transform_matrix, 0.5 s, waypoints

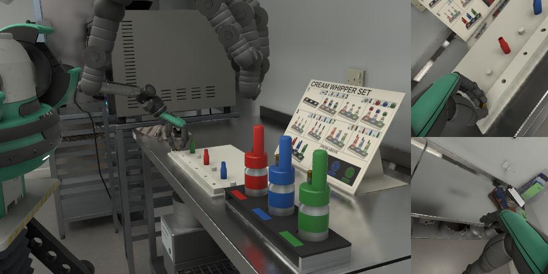R 339 -404 397, -1 0 -100, 98 -19 -1, 96, tips 15 -12 123, 21 106 124, 4 106 125, -13 107 122, -28 104 102. L 313 698 39, 0 1 -100, -100 6 0, 6, tips 15 -35 125, 24 -56 125, 6 -56 126, -10 -40 66, -21 -39 59. Base. Camera 351 -692 426, 5 97 -25, 100 -6 -3
right matrix: 0.190 0.982 -0.007 0.339 0.982 -0.190 -0.002 -0.404 -0.004 -0.006 -1.000 0.397; gripper: 0.096; thumb: 0.015 -0.012 0.123; index: 0.021 0.106 0.124; middle: 0.004 0.106 0.125; ring: -0.013 0.107 0.122; little: -0.028 0.104 0.102
left matrix: -0.056 -0.998 -0.003 0.313 -0.998 0.056 0.006 0.698 -0.006 0.003 -1.000 0.039; gripper: 0.006; thumb: 0.015 -0.035 0.125; index: 0.024 -0.056 0.125; middle: 0.006 -0.056 0.126; ring: -0.010 -0.040 0.066; little: -0.021 -0.039 0.059
base: 0.000 0.000 0.000

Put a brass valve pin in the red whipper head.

right matrix: 0.190 0.982 -0.007 0.339 0.982 -0.190 -0.003 -0.403 -0.004 -0.007 -1.000 0.398
left matrix: -0.039 -0.999 -0.001 0.322 -0.999 0.039 -0.003 0.678 0.003 0.001 -1.000 0.080; gripper: 0.000; thumb: 0.016 -0.048 0.121; index: 0.023 -0.053 0.124; middle: 0.006 -0.051 0.123; ring: -0.010 -0.040 0.063; little: -0.020 -0.039 0.056
